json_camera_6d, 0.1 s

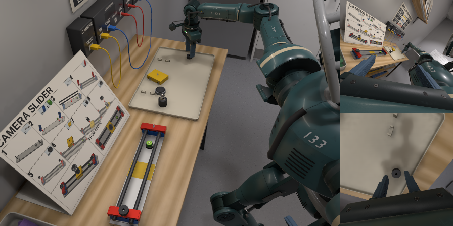R 94 -286 1335, 0 69 72, -34 -68 65, 43. L 148 215 470, -33 -58 75, 84 -54 -5, 110. Base. Camera 792, 0 -70 -71
{"right": {"position": [0.094, -0.286, 1.335], "rotation": [-0.941, 0.246, -0.234, -0.339, -0.678, 0.652], "gripper": 0.043}, "left": {"position": [0.148, 0.215, 0.470], "rotation": [-0.433, -0.610, -0.664, 0.840, -0.540, -0.052], "gripper": 0.110}, "base": [0.000, 0.000, 0.000]}

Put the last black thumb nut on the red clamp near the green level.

{"right": {"position": [0.093, -0.277, 1.345], "rotation": [-0.941, 0.245, -0.234, -0.339, -0.678, 0.652], "gripper": 0.043}, "left": {"position": [0.148, 0.215, 0.470], "rotation": [-0.433, -0.610, -0.664, 0.840, -0.540, -0.052], "gripper": 0.110}, "base": [0.000, 0.000, 0.000]}
